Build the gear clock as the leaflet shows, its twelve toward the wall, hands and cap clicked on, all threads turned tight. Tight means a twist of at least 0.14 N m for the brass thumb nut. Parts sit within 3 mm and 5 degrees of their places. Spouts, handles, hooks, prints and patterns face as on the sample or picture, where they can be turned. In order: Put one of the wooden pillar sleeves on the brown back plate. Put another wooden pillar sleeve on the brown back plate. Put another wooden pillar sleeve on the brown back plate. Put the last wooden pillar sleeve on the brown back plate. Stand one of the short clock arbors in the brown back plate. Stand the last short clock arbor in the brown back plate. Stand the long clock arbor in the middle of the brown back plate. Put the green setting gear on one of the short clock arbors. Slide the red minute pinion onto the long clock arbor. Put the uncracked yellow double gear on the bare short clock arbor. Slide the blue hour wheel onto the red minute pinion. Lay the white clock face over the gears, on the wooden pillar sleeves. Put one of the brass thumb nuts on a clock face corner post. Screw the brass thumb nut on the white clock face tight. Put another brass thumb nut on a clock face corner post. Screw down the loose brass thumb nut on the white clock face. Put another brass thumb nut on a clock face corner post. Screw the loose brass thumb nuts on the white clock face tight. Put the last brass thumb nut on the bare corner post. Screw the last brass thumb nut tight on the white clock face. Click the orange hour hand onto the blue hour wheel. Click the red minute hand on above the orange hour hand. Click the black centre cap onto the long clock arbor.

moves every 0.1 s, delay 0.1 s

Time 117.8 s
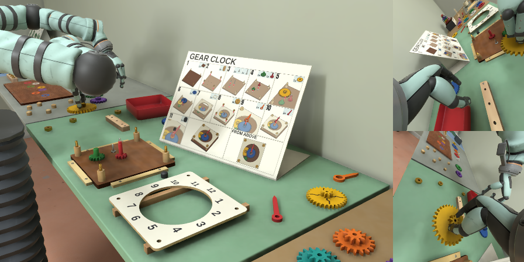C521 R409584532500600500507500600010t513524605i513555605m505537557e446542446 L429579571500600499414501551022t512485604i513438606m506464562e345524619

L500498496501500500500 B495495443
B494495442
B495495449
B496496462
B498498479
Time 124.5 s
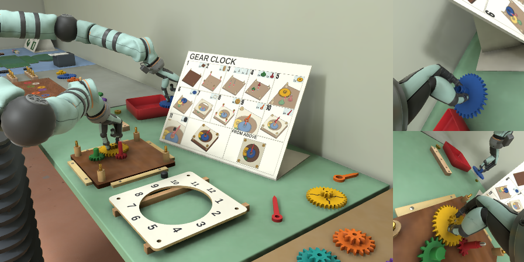C521 R437608507497600503554499584013t513522605i513557605m505537553e424556412 L476591576500600500402500480009t513477604i513449606m506462553e384533593

R500484497t500492500i500507500m500499505 L491460480500503500500
R502472492m500500505 L490469478500507500500e499482502
R507467479500498500500m500500505 L489479477500512500500
R512466467500497499500m500500505 L488488475500516500500
R515471459499496499500 L486496469500518500500
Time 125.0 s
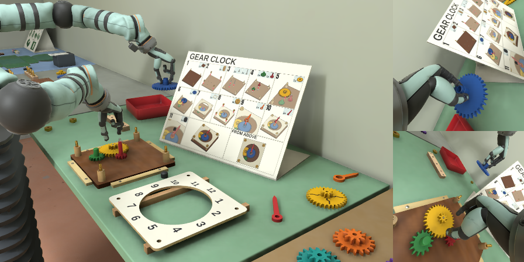C521 R440594499498600503552498585024t512514605i513564606m505537560e424544403 L471574563501600501400501497009t513477604i513449606m506462553e382521597

R516476456499496500500 L484501463499518501500
R517479454499496500500 L482503459499517501500
R518480454499496499500 L481504457500517500500
R517481454499496499500 L481504457500517500500
R517481455499495499500 L481504457500517500500
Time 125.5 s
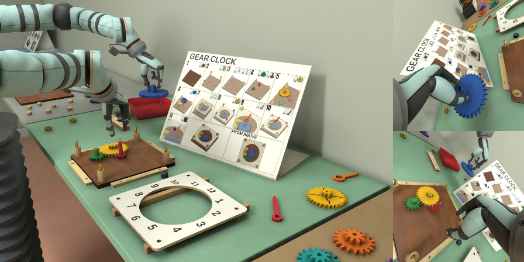C521 R451583473499600502545499589024t513514605i513564606m505536562e413526385 L463577540501600501405500530009t513477604i513449606m506462553e383524595

R515484459499495499500 L480504457499518500500
R513488465499496500500 L481505458499518500500
R509495474 L481505458500517500500
R506499484 L481504458500517500500e510504482
R502500492 L483503463499517500500
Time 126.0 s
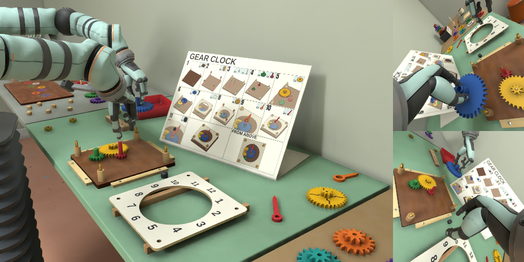C521 R458579456500600501540499592024t513514605i513564606m505536562e406519379 L453580516501600501420500560009t513477604i513449606m506462553e388527587

L485504469499517500500
R499499501499500499500 L487504474500517500500
L489505478500515500500
L489511477500509500500
R498498501 L488516476
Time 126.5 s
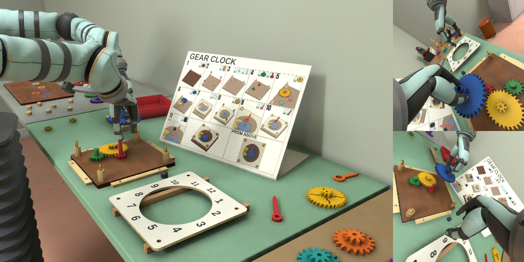C521 R459579455500600500540500592024t513514605i513564606m505536562e405519379 L448583502501600500439500579009t513477604i513449606m506462553e391530581

L492518483
L496516493499500500500
L498509499
hold
hold
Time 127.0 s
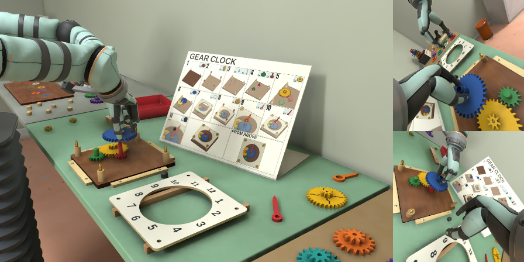C521 R459579455500600500540500592024t513514605i513564606m505536562e405519379 L446592495501600500440500580009t513477604i513449606m506462553e392536575

hold
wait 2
L498498501
L498498502
hold
hold
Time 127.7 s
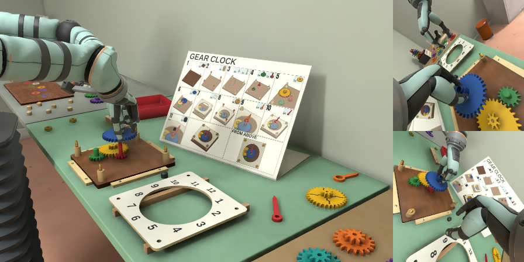C521 R459579455500600500540500592024t513514605i513564606m505536562e405519379 L445591496501600500440501580009t513477604i513449606m506462553e392536576

hold
L498500501
L498501501499500500500
L498501501
L498501501499499499500
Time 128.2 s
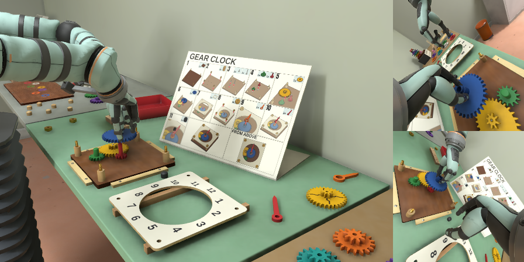C521 R459579455500600500540500592024t513514605i513564606m505536562e405519379 L445592496500600499440501580009t513477604i513449606m506462553e392537576

L498505500
L498510500
L499514500
L499516500
L499513501
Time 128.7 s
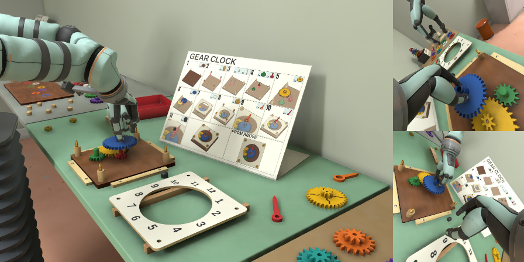C521 R459579455500600500540500592024t513514605i513564606m505536562e405519379 L445599495501600498440502580009t513477604i513449606m506462553e391542575

L498509501
L498504500
hold
hold
hold
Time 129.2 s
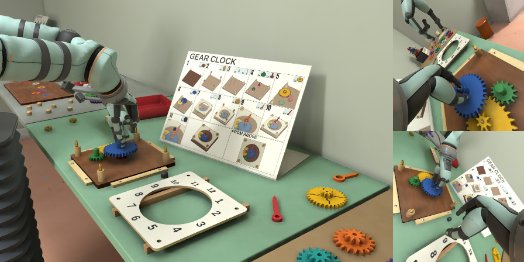C521 R459579455500600500540500592024t513514605i513564606m505536562e405519379 L445602495501600499440502580009t513477604i513449606m506462553e391544575

Lt502491498
L499500501
L498501501
L498502501
L499504501
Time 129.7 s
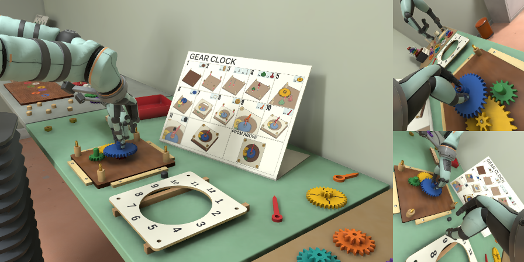C521 R459579455500600500540500592024t513514605i513564606m505536562e405519379 L445603495501600498440502580009t514477605i513449606m506462553e390544575

L499505500
L498503500
hold
hold
L499498503497500499500
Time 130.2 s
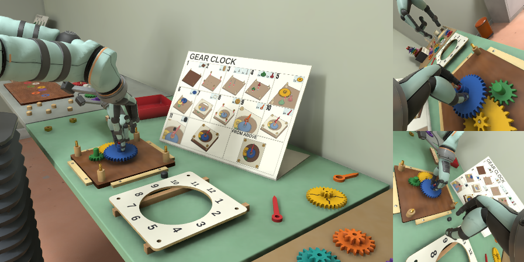C521 R459579455500600500540500592024t513514605i513564606m505536562e405519379 L445605495501600499440502580008t514476604i513448606m506462553e390545574

L498495504493500498500
L498493503491500498500
L498493503492499498500
L498495502
L498497501498500499500
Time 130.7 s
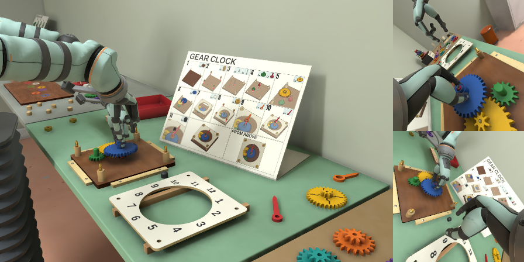C521 R459579456500600500540500592024t513514605i513564606m505536562e405519379 L445602496504599487439513578008t514476604i513448606m506462553e388548579

hold
hold
Lt499492498i501511497
L499498500501501500500
L499498500503504502500
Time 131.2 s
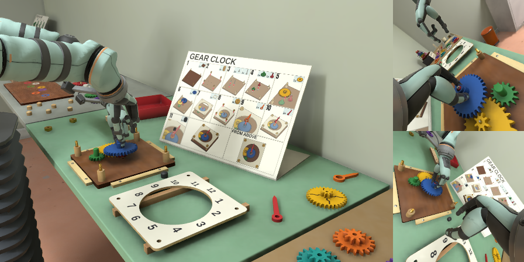C521 R459579455500600500540500592024t513514605i513564606m505536562e405519379 L445602496505599487440513579008t513476604i513448606m506462553e387548579

L499499500504507503500
L499501500503505502500
L499502500
L499504501
L499505501
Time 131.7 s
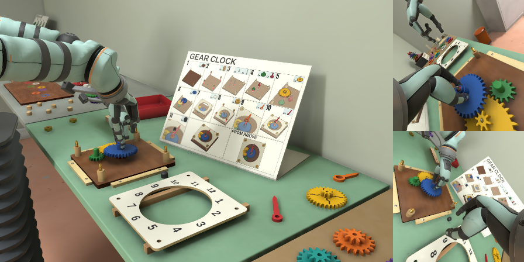C521 R459579455500600500540500592024t513514605i513564606m505536562e405519379 L445604496501600491445508583008t513476604i513449606m506462553e389547577

hold
hold
L498499500
hold
hold
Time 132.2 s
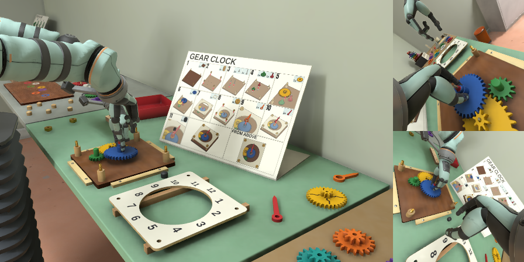C521 R459579455500600500540500592024t513514605i513564606m505536562e405519379 L445605496501600491445508583008t513476604i513449606m506462553e389548576

hold
Rt500498500i500503500m500500503
Rt500491501i502511501m499503517 L499498501
Rt500482500i504519500m499521536
Rt500479498i505518499m500541538
Rt500484497i505513498m501549524
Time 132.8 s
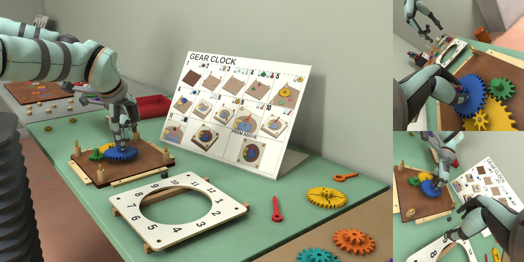C521 R459579455500600500540500592039t512506606i514575606m504540581e405519379 L445605496501600491445508583008t513476604i513449606m506462553e389548576

Rt500491498i504507498m501533507
Rm501518500
hold
Ri500501500m500503500
hold
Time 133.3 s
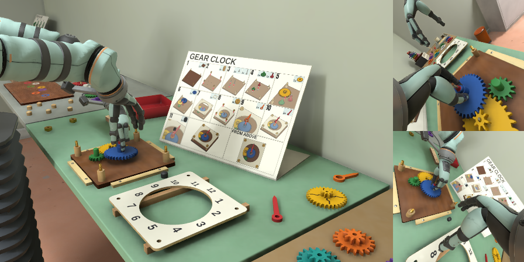C521 R459579455500600500540500592081t512489603i520589604m505589605e405519379 L445605496501600491445508583008t513476604i513449606m506462553e389548576

hold
R508503495500506500500 Lt500495499i501506498
R518507490500513500500 Lt500499500i500501500
R522509488500516500500 Lt500501500i500499500
R523509487500517499500 Lt500502500i500498500
R523509487500517499500 Lt500502500i500498500
